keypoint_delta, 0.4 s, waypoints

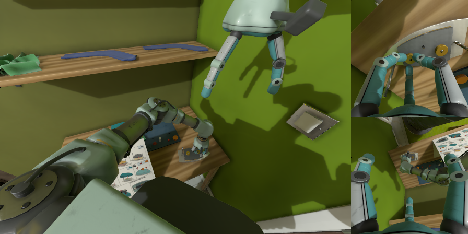R 130 127 251, 0 100 0, -91 0 42, 142, tips 0 -82 147, 71 41 147, -71 41 147. L 153 698 393, 0 100 0, -94 0 -33, 22, tips 0 16 147, 13 -8 147, -22 -14 149. Base. Camera 746, 0 70 72, 100 0 0

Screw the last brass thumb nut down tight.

R500500501 L499499501500500538500500461t500500500i501501500m500500500 B500500500
